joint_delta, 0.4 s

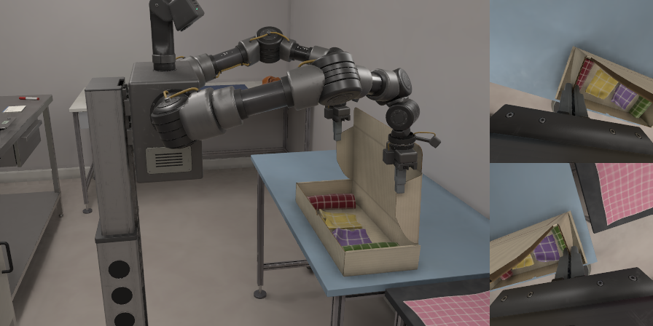R joints 109 18 -124 65 -69 25 -35, 662 -252 256, 7 0 -100, -12 -99 -1, 2. L joints 110 16 -125 65 -69 27 -33, 663 239 257, 6 0 -100, 12 -99 1, 2. Torso joints 788. Base. Camera 32 -1397 776, 16 93 -34, 98 -17 -1

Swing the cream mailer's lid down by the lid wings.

R504561535634529394574502 L504559537633528391576502 B500500500
